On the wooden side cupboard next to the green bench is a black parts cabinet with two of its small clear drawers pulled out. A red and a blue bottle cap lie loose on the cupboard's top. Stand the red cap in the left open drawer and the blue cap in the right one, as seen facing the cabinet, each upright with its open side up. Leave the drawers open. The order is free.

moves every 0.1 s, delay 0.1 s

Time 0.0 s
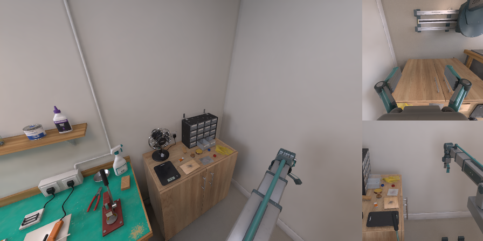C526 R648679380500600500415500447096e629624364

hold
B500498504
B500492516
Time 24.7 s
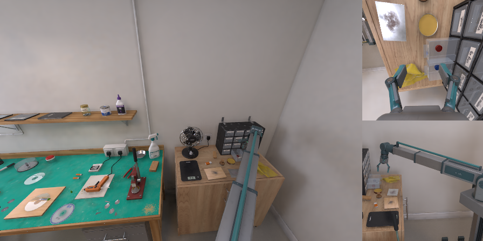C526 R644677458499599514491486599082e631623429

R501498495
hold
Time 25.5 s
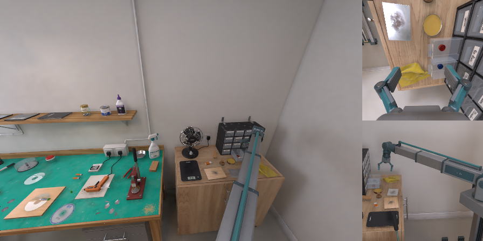C526 R644676454499599514491486599096e631622426

hold
hold
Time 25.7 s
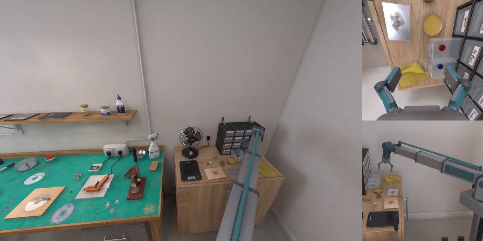C526 R644676454499599514491486599096e631622426

hold
hold
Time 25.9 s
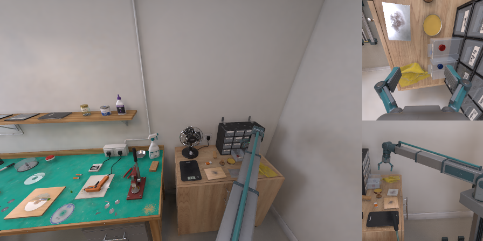C526 R644676454499599514491486599096e631622426

done
